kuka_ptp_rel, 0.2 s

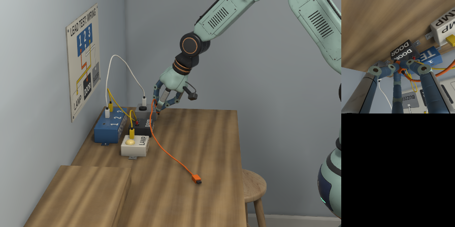R joints 20 23 105 5 15 -43, 545 -215 946, 44 -19 -88, 86 36 36, 8, tips 0 -5 145, 13 5 146, -14 6 146. Torso joints 249. Base. Camera 384 1512 1557, 7 -94 -34, -100 -7 0

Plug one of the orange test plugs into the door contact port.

PTP_REL {A1 2.48, A2 2.61, A3 -5.21, A4 20.54, A5 3.33, A6 -11.18}
GRIP(0.0)
